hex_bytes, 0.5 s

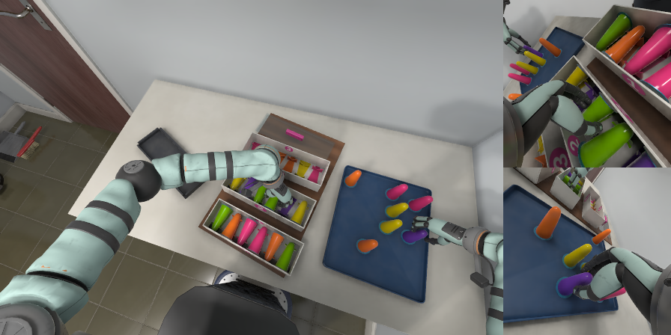R 446 690 104, 0 100 0, -61 0 79, 25, tips 13 20 105, 18 58 105, 4 58 105. L 38 713 217, -25 96 8, -86 -26 44, 37, tips 11 -14 104, 17 -64 105, 3 -64 105. Base. Camera 760, -4 91 42, 100 5 0

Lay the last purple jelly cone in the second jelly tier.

80B7FD80E800800800F3A80A8557EB8017BE7F28007E07FE800800800800800800883800800800800800800800800800800800800
